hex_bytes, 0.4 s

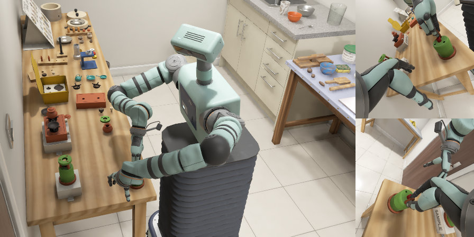R -91 1063 1136, 0 100 0, -18 0 -98, 1, tips 13 29 105, 13 49 105, 6 37 58. L -139 1060 980, 0 100 0, 65 0 -76, 81, tips 13 10 103, 18 -89 104, 3 -90 105. Base. Camera 1164, 4 59 81, 100 -7 0

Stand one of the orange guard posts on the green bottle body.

801801806800800800E7D7FD7C78027F3838802800800800800800800800800800000800800800800800800800800800800800800
